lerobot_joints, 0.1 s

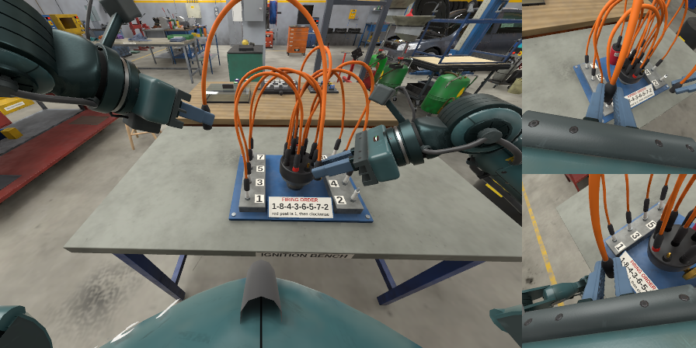R joints 48 61 -29 133 -84 68 0, 379 -120 228, 29 73 -62, 91 -42 -7, 15. L joints 124 61 -93 135 -97 56 47, 418 107 322, 65 -48 -59, -60 -80 -2, 15. Torso joints 329. Base. Head 0 43. Camera 112 0 462, 73 0 -68, 0 -100 0
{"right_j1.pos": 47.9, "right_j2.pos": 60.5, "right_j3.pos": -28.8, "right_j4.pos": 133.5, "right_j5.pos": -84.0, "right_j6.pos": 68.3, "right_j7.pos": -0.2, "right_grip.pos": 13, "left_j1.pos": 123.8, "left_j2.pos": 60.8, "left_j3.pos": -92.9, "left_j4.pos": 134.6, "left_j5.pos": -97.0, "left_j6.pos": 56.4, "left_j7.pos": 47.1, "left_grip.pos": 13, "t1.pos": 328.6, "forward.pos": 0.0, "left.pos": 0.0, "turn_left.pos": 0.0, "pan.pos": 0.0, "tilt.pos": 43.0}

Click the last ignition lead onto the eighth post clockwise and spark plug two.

{"right_j1.pos": 35.5, "right_j2.pos": 73.9, "right_j3.pos": -17.1, "right_j4.pos": 129.3, "right_j5.pos": -68.1, "right_j6.pos": 64.1, "right_j7.pos": -18.5, "right_grip.pos": 0, "left_j1.pos": 124.4, "left_j2.pos": 50.5, "left_j3.pos": -94.1, "left_j4.pos": 135.1, "left_j5.pos": -106.3, "left_j6.pos": 59.0, "left_j7.pos": 62.9, "left_grip.pos": 0, "t1.pos": 328.7, "forward.pos": -0.1, "left.pos": -0.1, "turn_left.pos": 0.0, "pan.pos": -0.1, "tilt.pos": 42.9}
